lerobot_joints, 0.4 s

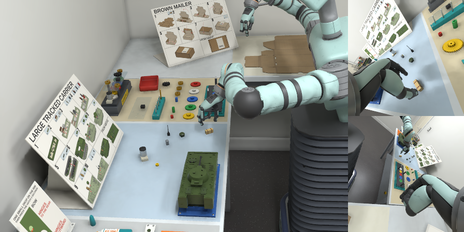R joints 8 85 39 118 149 -105 10, 390 -350 203, 0 0 -100, 53 85 0, 0, tips 18 37 68, 15 40 104, 5 36 62. L joints 95 55 -78 119 97 -122 157, 527 142 53, 0 0 -100, -85 -52 0, 27, tips 13 -12 105, 13 -67 105, 5 -37 63. Torso joints 145. Base. Camera 374 1511 919, 17 -84 -52, -98 -15 -9
{"right_j1.pos": 7.8, "right_j2.pos": 84.8, "right_j3.pos": 39.2, "right_j4.pos": 118.5, "right_j5.pos": 149.2, "right_j6.pos": -104.6, "right_j7.pos": 10.1, "right_grip.pos": 0, "right_thumb_x.pos": 17.8, "right_thumb_y.pos": 37.0, "right_thumb_z.pos": 67.5, "right_index_x.pos": 14.9, "right_index_y.pos": 39.5, "right_index_z.pos": 104.3, "right_middle_x.pos": 5.1, "right_middle_y.pos": 36.2, "right_middle_z.pos": 62.0, "left_j1.pos": 95.0, "left_j2.pos": 55.3, "left_j3.pos": -77.9, "left_j4.pos": 118.7, "left_j5.pos": 96.8, "left_j6.pos": -122.4, "left_j7.pos": 157.2, "left_grip.pos": 34, "left_thumb_x.pos": 12.7, "left_thumb_y.pos": -11.8, "left_thumb_z.pos": 104.5, "left_index_x.pos": 12.9, "left_index_y.pos": -66.8, "left_index_z.pos": 105.3, "left_middle_x.pos": 4.9, "left_middle_y.pos": -36.9, "left_middle_z.pos": 62.5, "t1.pos": 145.0, "forward.pos": 0.0, "left.pos": 0.0, "turn_left.pos": 0.0}

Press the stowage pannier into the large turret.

{"right_j1.pos": 7.8, "right_j2.pos": 84.7, "right_j3.pos": 39.2, "right_j4.pos": 118.4, "right_j5.pos": 149.2, "right_j6.pos": -104.6, "right_j7.pos": 10.0, "right_grip.pos": 0, "right_thumb_x.pos": 17.3, "right_thumb_y.pos": 37.3, "right_thumb_z.pos": 67.4, "right_index_x.pos": 14.9, "right_index_y.pos": 39.4, "right_index_z.pos": 105.0, "right_middle_x.pos": 5.2, "right_middle_y.pos": 36.2, "right_middle_z.pos": 61.9, "left_j1.pos": 93.6, "left_j2.pos": 54.7, "left_j3.pos": -78.4, "left_j4.pos": 118.5, "left_j5.pos": 94.6, "left_j6.pos": -121.5, "left_j7.pos": 157.0, "left_grip.pos": 35, "left_thumb_x.pos": 12.8, "left_thumb_y.pos": -11.5, "left_thumb_z.pos": 104.6, "left_index_x.pos": 12.9, "left_index_y.pos": -67.0, "left_index_z.pos": 105.3, "left_middle_x.pos": 5.0, "left_middle_y.pos": -36.9, "left_middle_z.pos": 62.6, "t1.pos": 145.1, "forward.pos": 0.0, "left.pos": 0.1, "turn_left.pos": 0.0}
